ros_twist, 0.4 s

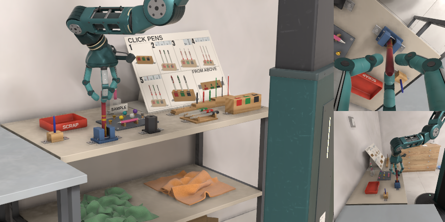R 508 -16 137, 0 0 -100, 22 98 0, 23, tips 0 -20 151, 17 10 151, -17 10 151. Base. Camera -514 1266 504, 51 -82 -24, -85 -53 0

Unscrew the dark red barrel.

twist: {linear: {x: -0.001, y: 0.002, z: -0.009}, angular: {x: 0.00, y: 0.01, z: -1.36}}
gripper: {position: 0.030}
thumb: {thumb_x: 0.000, thumb_y: -0.010, thumb_z: 0.003}
index: {index_x: 0.013, index_y: 0.009, index_z: 0.004}
middle: {middle_x: -0.013, middle_y: 0.009, middle_z: 0.004}
cmd_vel: {linear: {x: 0.000, y: 0.000}, angular: {z: 0.000}}
